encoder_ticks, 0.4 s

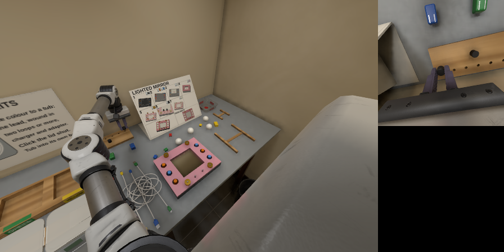R joints -11 93 90 39 89 92 151, 935 -105 70, 1 1 -100, -1 100 1, 18. Torso joints 575. Base. Head -38 40. Camera 237 -52 576, 60 -47 -65, -62 -79 0
1926,3109,3071,2491,3058,3099,3769,18,575,0,0,2048,1615,2508

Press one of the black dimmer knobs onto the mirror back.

1778,3120,3049,2865,3041,3110,3542,9,576,0,0,2048,1615,2508
